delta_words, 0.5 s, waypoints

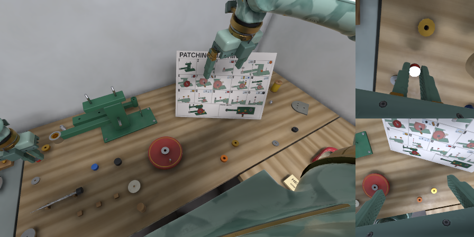R 142 281 412, -9 98 18, 90 0 43, 110. L -534 549 239, -1 100 0, 90 0 44, 18. Base. Head -26 52. Camera 603, 0 79 61, 100 0 0

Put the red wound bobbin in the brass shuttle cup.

R right 0 L right 51 up 76 away 66 tipaway 0 close 18 B500500500
